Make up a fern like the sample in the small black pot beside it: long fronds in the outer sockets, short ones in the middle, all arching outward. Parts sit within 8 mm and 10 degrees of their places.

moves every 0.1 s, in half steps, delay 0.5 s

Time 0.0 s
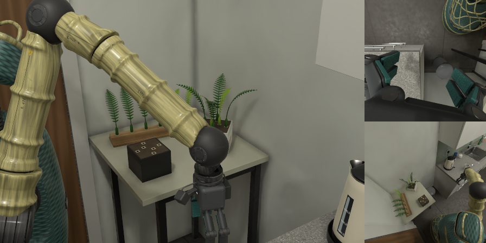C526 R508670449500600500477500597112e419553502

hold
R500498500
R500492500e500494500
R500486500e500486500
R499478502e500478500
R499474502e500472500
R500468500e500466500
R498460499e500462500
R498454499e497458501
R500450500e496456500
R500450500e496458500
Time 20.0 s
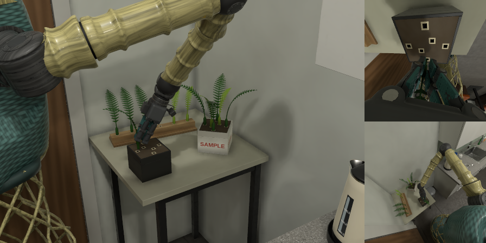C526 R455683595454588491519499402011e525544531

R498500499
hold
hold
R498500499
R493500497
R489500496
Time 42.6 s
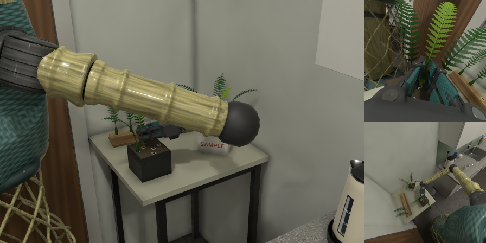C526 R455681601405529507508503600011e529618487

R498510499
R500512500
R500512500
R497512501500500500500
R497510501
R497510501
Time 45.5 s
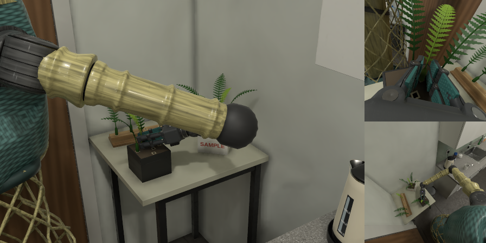C526 R456688601405529507508502600018e528620489

R536460512495542492500
R533458525495548492500
R526460540495546490500
R509470555493542489500
R493478570494536487500e507480515
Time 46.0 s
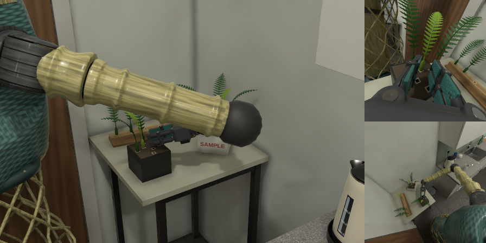C526 R467684601407531518520504598028e529616483

R477490583493528485500
R464500595489520483500
R455510601488512481500e516458622
R450522599485506477500e510446643
R447530589481500476500e502428659
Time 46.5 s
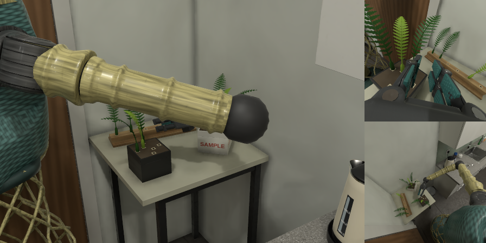C526 R473674611424541550557505582028e530606471

R449534579480496475500
R452538570480496475500
R456540565478494473500e460408667
R458544559476494472500
R461544552478494473500
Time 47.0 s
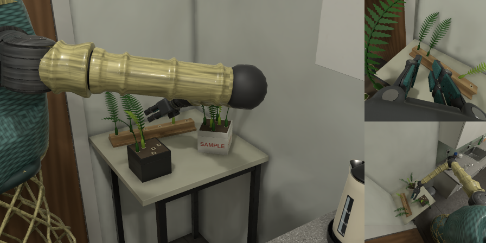C526 R462677636439559554568503574028e534597497

R464540544481496476500e430440634
R470534534484498481500e439464603
R481522521488498487500
R489512511495498492500
R494506504498500495500
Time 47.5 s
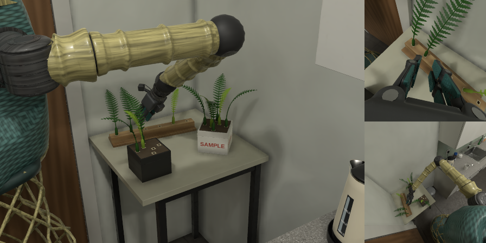C526 R449689654453580537564502577028e525576542

R497502503
hold
hold
hold
R493510497
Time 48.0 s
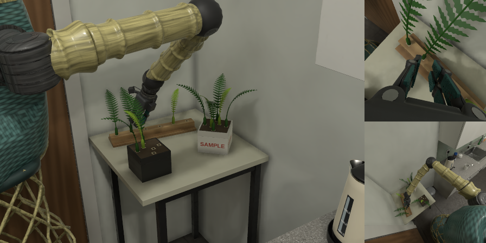C526 R443696661464589526562502578028e512567565

R486524497499498502500
R483532500
R483532504e490526515
R485526505e490526515
R490520505498500499494
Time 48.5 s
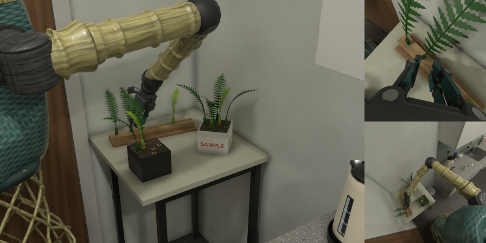C526 R443696661464590526562502578028e510566567

R496508505
R497506501500500500500
hold
R499500497500500500478
hold
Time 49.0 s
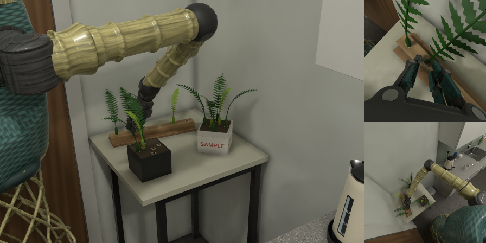C526 R439704661463590525562503579028e508573570

hold
hold
R499496502
R499490502
R499480502
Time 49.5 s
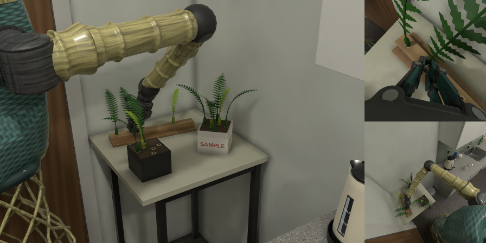C526 R439705662463590525562503579012e508574571

R499468502
R499466502
R500472500
R500484500e505496493
hold
hold
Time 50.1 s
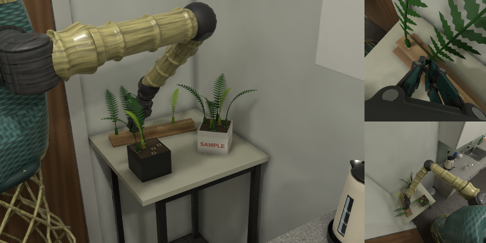C526 R439703662464590525562503579011e508572571

hold
R505496493503502503500
R514490486505506508500
R527482474511512515500
R538476461515518523500e563522402
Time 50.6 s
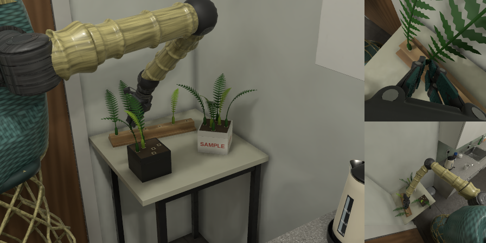C526 R439697662464590525562503579011e508568570

R556468449518528526500e572528371
R568462440521536529500e572522356
R566462439520536527500e553488379
R560464448516536519500e529454419
R551476455510534512500e507440460
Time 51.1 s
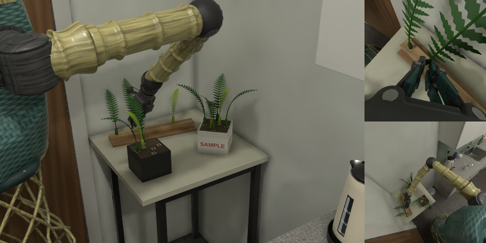C526 R442695659460586531565504576011e514568562

R548478458506534507500e497426480
R545476455502538505500e483406506
R551478445499546502500e471390525
R543480444494544498500e458392542
R531484446491544496500
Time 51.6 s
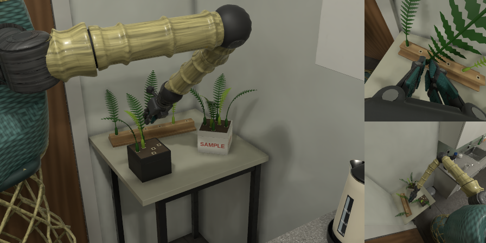C526 R459685645456569558584510553011e528566533

R521492444485544494500
R511494442481544495500
R498498437478544496500
R488504436476542495500e439448571
R479508438475538497500e442462568
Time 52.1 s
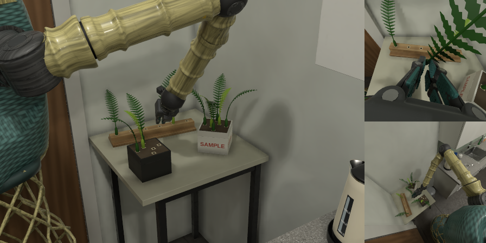C526 R471679631477566572597513520011e524543533

R473512443475532499500
R471512453478526500500
R471512463482520502500e465490540
R477510476487512501500e487500517
R486506486493506502500e499504504
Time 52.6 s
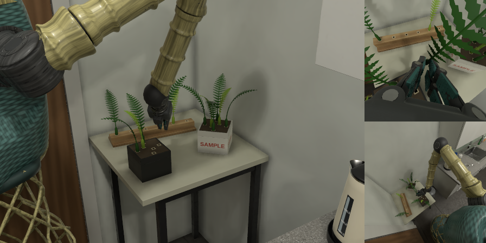C526 R474678614507578563597509477011e509523549

R494504493e502502501
R496502499497502501500e501502503
R496500500e499500502
hold
hold
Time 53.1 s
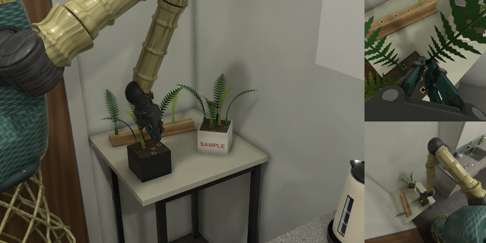C526 R468681602520587545589503455011e499519561

hold
hold
R501504498
R500508496
R500508494501500498500
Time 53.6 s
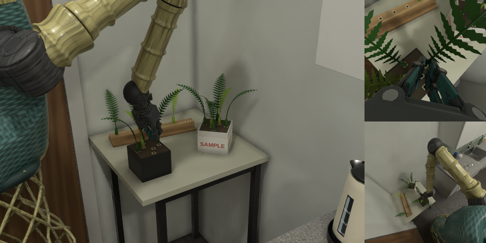C526 R467682601520588543589503454011e499520561

R500508494499502497500
R500510496
R500512500500500500500
R500512500
R500510500
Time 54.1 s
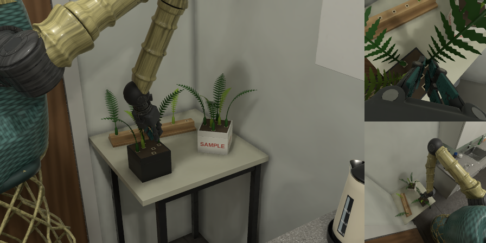C526 R467683601520588543589503454011e499521561

R500510500e499510508
R498510499
R498510499
R500512500
R500512500
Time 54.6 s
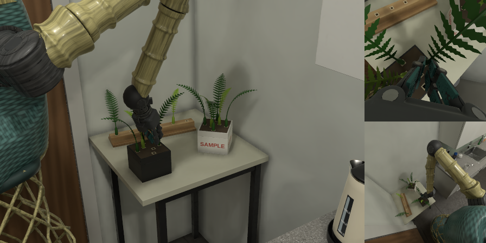C526 R467686600521588542588502453011e500524562

R498510499
R497506501
hold
R500500500
hold
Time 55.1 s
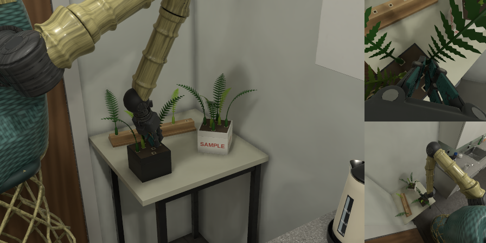C526 R467689600521588542588502453011e501527564

hold
hold
hold
hold
R500500500500500500510
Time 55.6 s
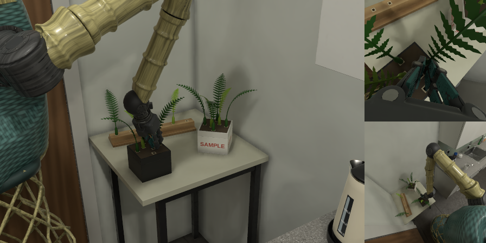C526 R467690600521588542588502453011e501529564

R500500500500500500507
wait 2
R498498499
R496488494
R492474488500500500510
R486458480
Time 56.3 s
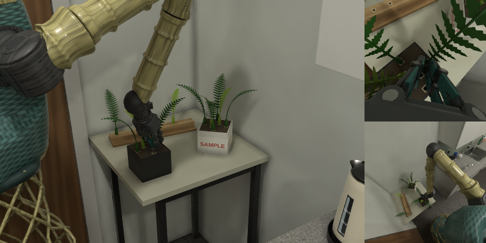C526 R467690600520588543588502453020e502528564

R483446477497496501500e483440478
R487432484494492504500e468414473
R493420497492488505500e451394466
R501410515490482503500e432380466
R509404538490474503500e413376469
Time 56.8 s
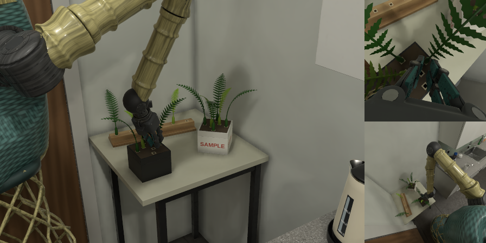C526 R466687598520588543588502453018e501526563

R521404564490470503500e404386476
R533410581491466501500e406408483
R542422593494464500500e423438494
R550434600496464499500
R555446604497466497500
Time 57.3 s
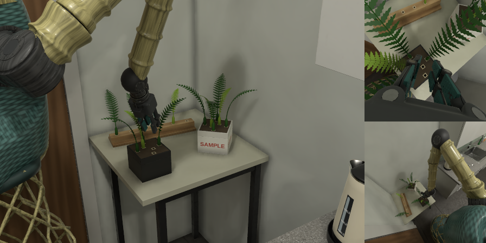C526 R464668596514591540592502462028e491502554

R556456607497466497500
R557466609499464497500
R561478611499462497500
R561494609501462498500
R561508609501460498500e560574534
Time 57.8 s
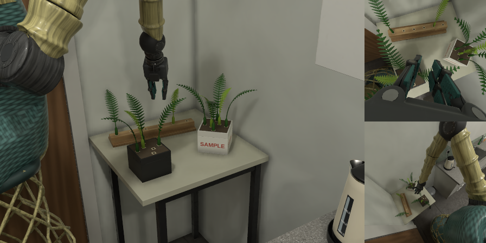C526 R473645618502593536600501493028e470481551

R560526606501458498500e569594539
R554546600500456500500
R542568587502456501500
R530586573501454503500
R515604557501452503500
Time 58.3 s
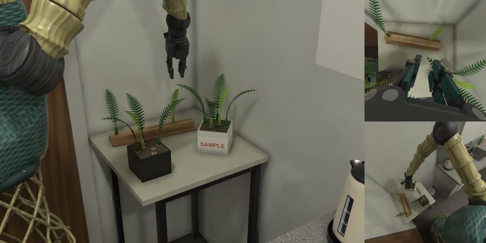C526 R489638648491594533596499528028e473488558

R499618542501452503500
R483624528500452504500e527642540
R471622515500454504500e518630532
R466612506500460504500
R465594502500466504500
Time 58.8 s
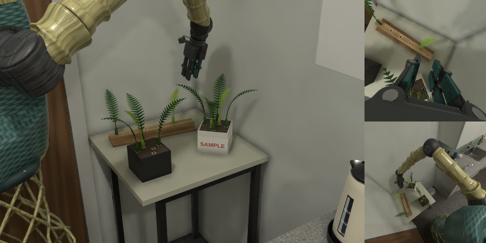C526 R502652674478594525576501565028e490519572

R468574499499474502500
R473554498499480502500
R484534498499488502500
R492520499500494500500
R496508500
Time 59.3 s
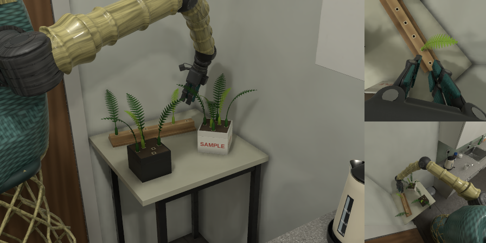C526 R498683681465593511540504591028e495555583

R496504499500498500500
hold
hold
R492510503
R485522505501498503500
